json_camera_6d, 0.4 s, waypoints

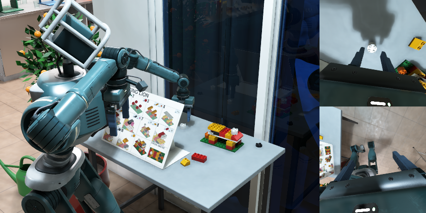R -122 50 1248, 3 91 41, -22 41 -89, 110. L 123 62 2134, 3 91 41, 95 9 -29, 47. Base. Camera 988, -3 -91 -41
{"right": {"position": [-0.122, 0.050, 1.248], "rotation": [0.975, 0.064, -0.214, -0.221, 0.406, -0.887], "gripper": 0.110}, "left": {"position": [0.123, 0.062, 2.134], "rotation": [0.306, -0.399, 0.864, 0.952, 0.095, -0.293], "gripper": 0.047}, "base": [0.000, 0.000, 0.000]}

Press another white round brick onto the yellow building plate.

{"right": {"position": [-0.122, 0.050, 1.248], "rotation": [0.975, 0.064, -0.214, -0.221, 0.406, -0.887], "gripper": 0.110}, "left": {"position": [0.122, 0.097, 2.150], "rotation": [0.300, -0.397, 0.868, 0.954, 0.097, -0.285], "gripper": 0.047}, "base": [0.000, 0.000, 0.000]}
